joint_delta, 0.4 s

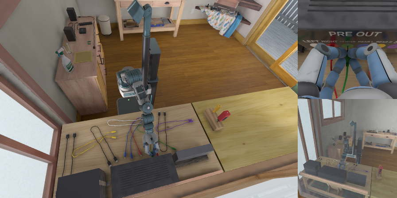R joints -73 -33 39 92 11 5 145, 4 765 89, -1 71 -70, 71 -49 -50, 15, tips 0 -15 155, 14 0 155, 0 19 157, -18 0 157. Torso joints 557. Base. Camera 140 970 1083, -18 -54 -82, -97 22 7

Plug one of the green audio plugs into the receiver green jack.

R498504506490499504498485t500500500i500500500m500495498r506500498 B500500500
